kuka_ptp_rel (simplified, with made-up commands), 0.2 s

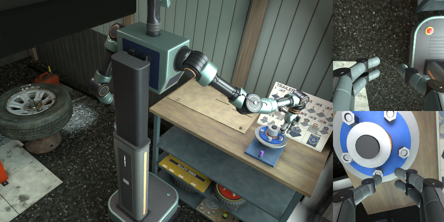R joints 28 50 50 43 -90 -17, 460 -658 1010, 1 0 -100, 98 -21 1, 21, tips 0 -20 146, 12 18 147, -12 18 147. L joints -32 8 73 0 -41 90, 104 329 660, -2 12 -99, -8 -99 -12, 30, tips 0 24 145, 12 -23 147, -12 -23 147. Torso joints 886. Base. Camera -906 -781 2028, 64 45 -62, 61 -79 6

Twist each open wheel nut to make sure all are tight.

R: PTP_REL {A1 3.08, A2 -1.70, A3 -2.97, A4 -2.65, A5 0.21, A6 -15.40}
R: GRIP(25.0)
L: GRIP(29.7)
